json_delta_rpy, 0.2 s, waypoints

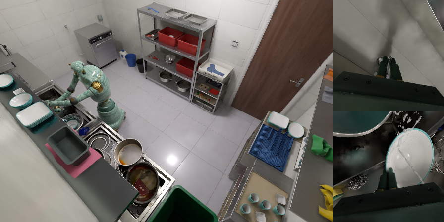R 663 21 847, 57 72 -41, -60 70 38, 2. L 836 43 1066, 99 12 -12, -16 84 -51, 11. Base. Camera 605 1918 2499, -47 -44 -76, -69 72 1

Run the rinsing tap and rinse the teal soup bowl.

{"right": {"position": {"x": -1.1, "y": -0.5, "z": 1.3}, "rotation": {"roll": 2.7, "pitch": -4.8, "yaw": -0.1}, "grip": 0.00}, "left": {"position": {"x": -0.8, "y": 4.5, "z": -2.9}, "rotation": {"roll": 9.2, "pitch": 1.1, "yaw": 0.1}, "grip": 0.07}, "base": {"forward": 0.0, "left": -0.1, "turn_left": 0.0}}
